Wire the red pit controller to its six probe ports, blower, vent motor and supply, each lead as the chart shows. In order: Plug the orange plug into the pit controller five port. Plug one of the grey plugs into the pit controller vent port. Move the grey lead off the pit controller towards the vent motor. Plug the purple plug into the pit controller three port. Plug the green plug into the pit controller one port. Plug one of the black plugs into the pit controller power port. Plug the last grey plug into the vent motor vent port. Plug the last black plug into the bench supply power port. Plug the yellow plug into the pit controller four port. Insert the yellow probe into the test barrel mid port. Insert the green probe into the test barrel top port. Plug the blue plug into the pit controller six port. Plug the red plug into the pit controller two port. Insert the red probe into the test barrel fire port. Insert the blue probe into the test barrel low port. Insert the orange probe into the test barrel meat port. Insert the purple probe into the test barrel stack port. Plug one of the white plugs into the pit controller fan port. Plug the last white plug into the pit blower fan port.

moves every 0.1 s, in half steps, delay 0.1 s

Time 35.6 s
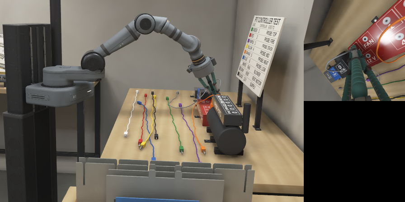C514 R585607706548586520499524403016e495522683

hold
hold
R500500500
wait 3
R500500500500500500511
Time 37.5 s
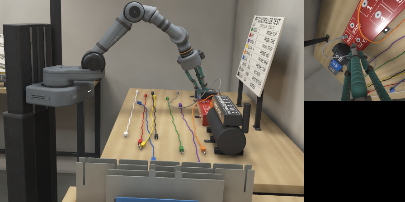C514 R567600706544588518479530407027e483509684

R448520516514530515500
R455524516513530512500
R464532515510526510500
R472534517507518508500
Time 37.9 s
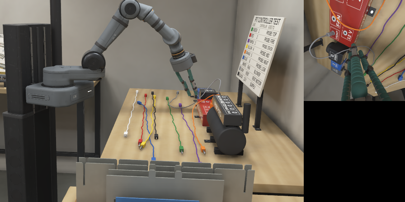C514 R556605710540590518456536418027e478506687

R483538512504508505500
R493536510
R501526506
R502516504
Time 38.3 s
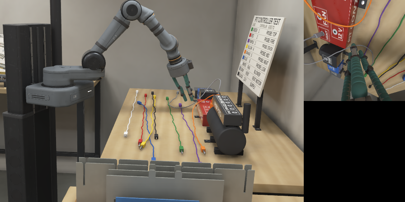C514 R553612712538591517450536421027e479508690

R502506501500500500500
hold
hold
R501508498
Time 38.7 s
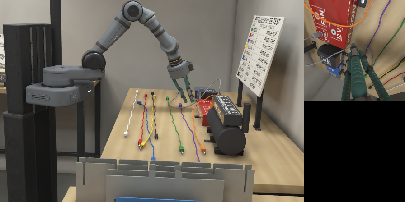C514 R553614712538591517450536421027e480509690

R501518498
R504526498
R507528500501500498500
R508524503
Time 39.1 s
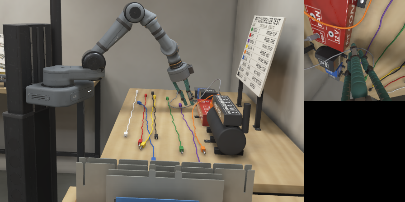C514 R554618712538591517450536421027e483510690

R506516502
R504508501
R502504501
hold
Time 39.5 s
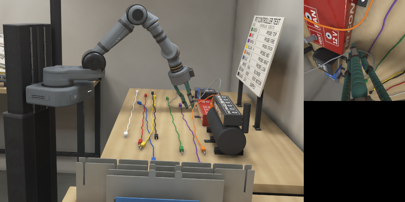C514 R555621713538591518450537421027e485512690

hold
R500500500502500501481
hold
R500502500500500500500
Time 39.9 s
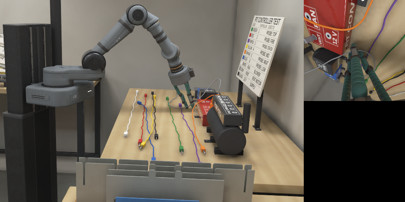C514 R555621713538591518450537422024e486513690

hold
hold
hold
R500496500500500500497
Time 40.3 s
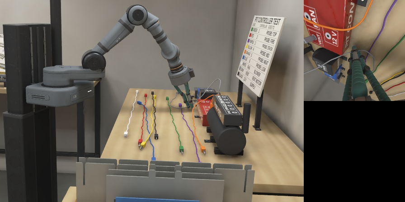C514 R555622713538591518450537422008e486513690

R500484500
R500470500
R501456498
R500446500
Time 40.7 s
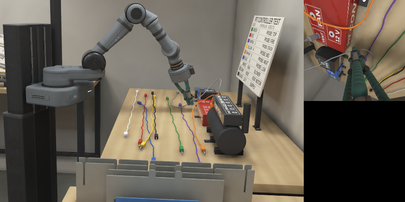C514 R555617713538591518450537422005e484511690

R500432507
R500426517500502500500
R500432533500512500510
R500446550499524502500
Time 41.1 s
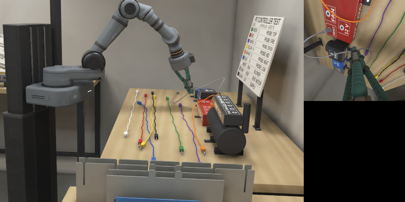C514 R555602715539590518449537423005e477506691

R499468564497532500495
R500488573498534499497
R500508577500534500500
R500516563500526500500
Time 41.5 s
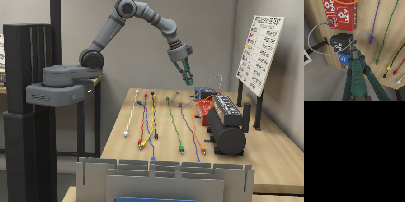C514 R554596730541591508432536437007e472506704

R500512533
hold
R501498496501500498500
hold
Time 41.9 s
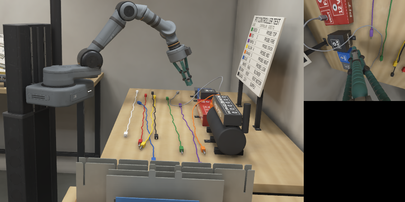C514 R554598736542591504427536443006e473509712

R499500502500500500500
hold
R500500500500500500522
R500502490
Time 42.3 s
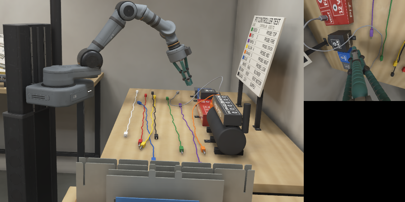C514 R554598736542591504427537443006e472509712

R498506479500498500500
R496512465503492502500
R497516458506484505500
R498518459509476504500
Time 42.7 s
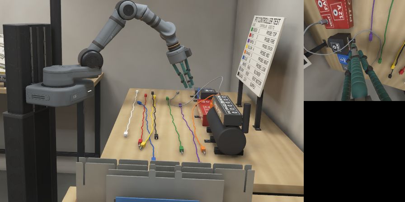C514 R554600730541591507429537440028e473508709

R498518466512470504500
R498518473512466507500
R498520479512466507500
R501522486514466508500
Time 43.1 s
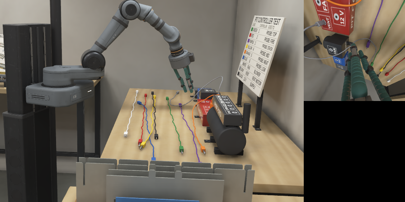C514 R553604723534591523442539428028e477507695

R502522491514466508500
R502532497512468507500
R506544502509474504500
R508548509506484502500
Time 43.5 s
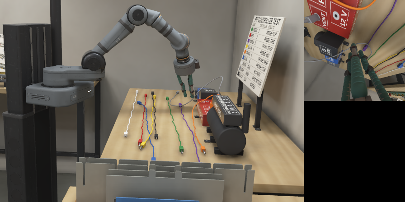C514 R554610721521590537458543420028e486513685

R508544513
R508536513
R506528512
R504520508
